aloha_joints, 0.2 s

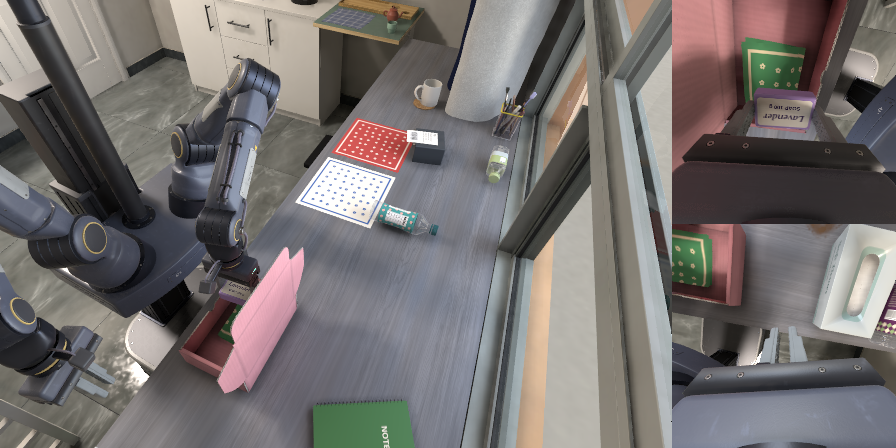R joints 58 -7 26 118 -4 48 -51, 333 -377 192, 23 8 -97, 32 -95 0, 13. L joints -21 49 31 94 -42 64 -11, 390 -77 128, 0 0 -100, -99 -13 0, 80. Torso joints 477. Base. Camera 781 -393 891, -28 60 -75, 89 46 4
[-0.370, 0.858, 0.534, 1.647, -0.725, 1.124, -0.189, 0.72, 1.020, -0.119, 0.458, 2.065, -0.061, 0.844, -0.892, 0.11, 0.477, 0.000, 0.000, 0.000]

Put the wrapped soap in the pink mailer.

[-0.475, 0.974, 0.529, 1.476, -0.726, 1.179, -0.196, 0.68, 1.020, -0.119, 0.458, 2.064, -0.060, 0.845, -0.893, 0.11, 0.477, 0.000, 0.000, 0.000]
